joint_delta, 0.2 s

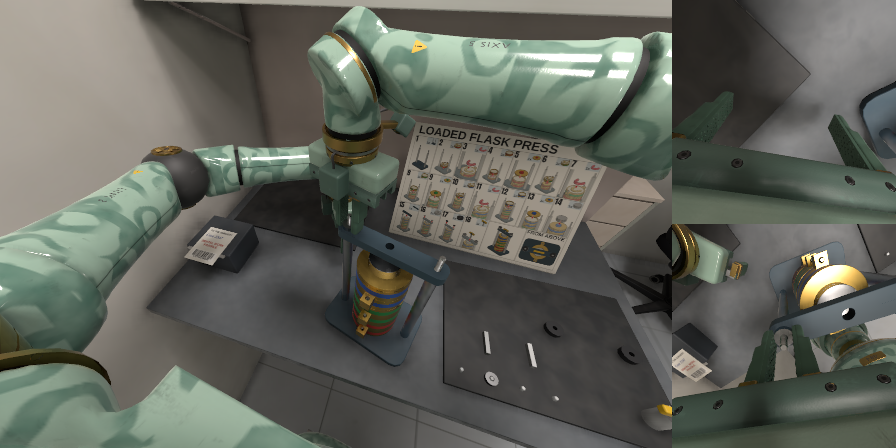R joints 113 -9 -92 78 -109 109 69, 396 120 262, 1 -1 -100, -31 -95 1, 20. L joints 82 32 -88 79 109 -100 23, 542 193 63, 0 2 -100, -83 -55 -1, 110. Torso joints 361. Base. Camera 132 31 539, 64 27 -72, 39 -92 0

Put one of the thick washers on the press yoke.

R500501500502500500501512 L500500500500500500501500 B500500500
